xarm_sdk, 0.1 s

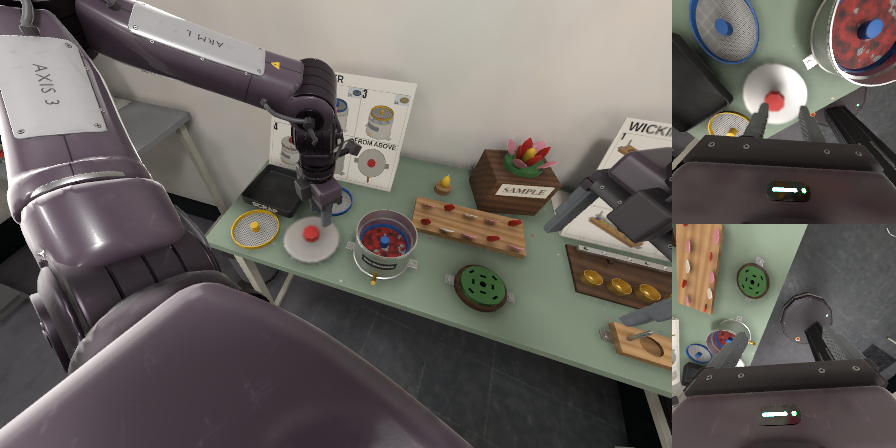R 413 -82 317, -1 0 -100, -64 -77 0, 110. L 384 328 122, 0 1 -100, -32 -95 0, 44. Camera 111 50 582, 47 40 -79, 64 -76 0
right.set_servo_cartesian([413.2, -82.1, 317.4, 179.7, 0.2, -39.8])
right.set_gripper_position(850)
left.set_servo_cartesian([383.8, 327.7, 122.5, -179.7, 0.4, -18.9])
left.set_gripper_position(338)

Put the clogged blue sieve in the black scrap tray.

right.set_servo_cartesian([413.9, -82.2, 317.1, 179.7, 0.3, -39.8])
left.set_servo_cartesian([409.6, 278.4, 128.6, -180.0, 0.0, -19.0])
